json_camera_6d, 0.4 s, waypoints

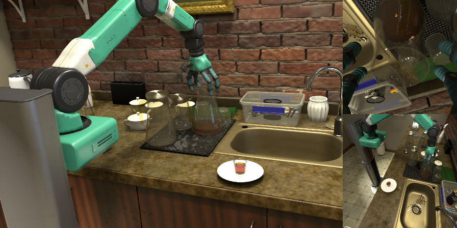R 135 -103 1515, 23 87 43, -62 -21 75, 94, tips 19 -55 147, 18 55 147, -18 55 147, -18 -54 147. Camera 608, -8 -94 -33
{"arm": {"position": [0.135, -0.103, 1.515], "rotation": [-0.749, 0.439, -0.496, -0.623, -0.211, 0.753], "gripper": 0.094, "thumb": [0.019, -0.055, 0.147], "index": [0.018, 0.055, 0.147], "middle": [-0.018, 0.055, 0.147], "ring": [-0.018, -0.054, 0.147]}}

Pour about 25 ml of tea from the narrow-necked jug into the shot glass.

{"arm": {"position": [0.101, -0.153, 1.473], "rotation": [-0.717, 0.538, -0.443, -0.623, -0.209, 0.754], "gripper": 0.095, "thumb": [0.019, -0.055, 0.147], "index": [0.018, 0.055, 0.147], "middle": [-0.018, 0.055, 0.147], "ring": [-0.018, -0.055, 0.147]}}
